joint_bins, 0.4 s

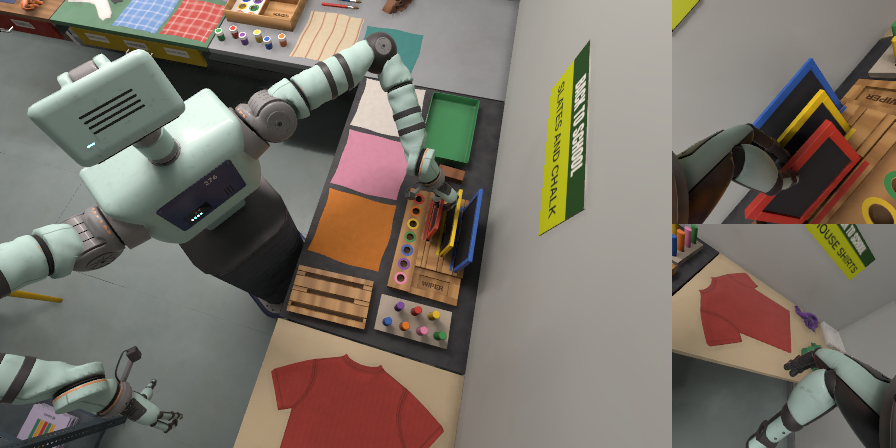R joints -9 136 -13 134 75 -25 76, 345 -363 253, -12 0 -99, 99 0 -12, 81, tips 13 -10 103, 18 89 104, 3 90 105. L joints 28 97 -55 108 55 -47 92, 425 506 146, 3 -1 -100, -89 -46 -2, 4, tips 13 -31 104, 17 -48 106, 3 -48 105. Torso joints 323. Base. Camera 546 46 1049, -30 19 -93, 66 75 -6

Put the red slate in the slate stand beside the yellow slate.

128 128 128 128 128 128 128 255 128 128 128 128 128 128 128 128 128 125 128 128 127 122 137 126 0 128 128 128 128 128 128 128 128 128 128 128 128 128
